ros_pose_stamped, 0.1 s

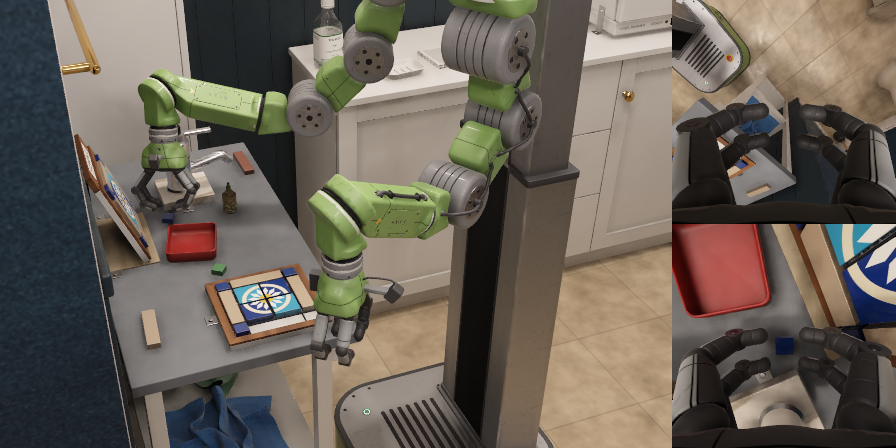R 543 -292 30, 12 27 -96, 91 -40 0, 30, tips 18 -23 130, 18 23 130, -18 23 131, -18 -23 130. L 396 379 139, 0 -1 -100, 63 78 -1, 30, tips 18 23 130, 18 -23 130, -18 -23 131, -18 23 130. Base. Camera 771 1377 1049, -29 -79 -54, -94 35 -1
right_pose: {position: {x: 0.5426, y: -0.2916, z: 0.0304}, orientation: {x: -0.829, y: -0.539, z: -0.123, w: 0.082}}
right_gripper: {position: 0.0302}
right_thumb: {thumb_x: 0.0185, thumb_y: -0.0233, thumb_z: 0.1304}
right_index: {index_x: 0.0184, index_y: 0.0230, index_z: 0.1305}
right_middle: {middle_x: -0.0184, middle_y: 0.0231, middle_z: 0.1307}
right_ring: {ring_x: -0.0184, ring_y: -0.0231, ring_z: 0.1303}
left_pose: {position: {x: 0.3964, y: 0.3791, z: 0.1389}, orientation: {x: -0.335, y: -0.942, z: 0.004, w: 0.000}}
left_gripper: {position: 0.0297}
left_thumb: {thumb_x: 0.0184, thumb_y: 0.0227, thumb_z: 0.1305}
left_index: {index_x: 0.0184, index_y: -0.0230, index_z: 0.1304}
left_middle: {middle_x: -0.0184, middle_y: -0.0231, middle_z: 0.1306}
left_ring: {ring_x: -0.0184, ring_y: 0.0227, ring_z: 0.1304}
base: {forward: 0.0000, left: 0.0000, turn_left: 0.000}

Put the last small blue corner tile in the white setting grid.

right_pose: {position: {x: 0.5449, y: -0.2868, z: 0.0153}, orientation: {x: -0.831, y: -0.537, z: -0.126, w: 0.079}}
right_gripper: {position: 0.0304}
right_thumb: {thumb_x: 0.0184, thumb_y: -0.0235, thumb_z: 0.1302}
right_index: {index_x: 0.0184, index_y: 0.0230, index_z: 0.1303}
right_middle: {middle_x: -0.0184, middle_y: 0.0230, middle_z: 0.1302}
right_ring: {ring_x: -0.0184, ring_y: -0.0232, ring_z: 0.1301}
left_pose: {position: {x: 0.3966, y: 0.3789, z: 0.1389}, orientation: {x: -0.335, y: -0.942, z: 0.004, w: 0.000}}
left_gripper: {position: 0.0294}
left_index: {index_x: 0.0184, index_y: -0.0232, index_z: 0.1308}
left_middle: {middle_x: -0.0184, middle_y: -0.0226, middle_z: 0.1306}
left_ring: {ring_x: -0.0184, ring_y: 0.0222, ring_z: 0.1306}
base: {forward: 0.0001, left: 0.0001, turn_left: 0.000}
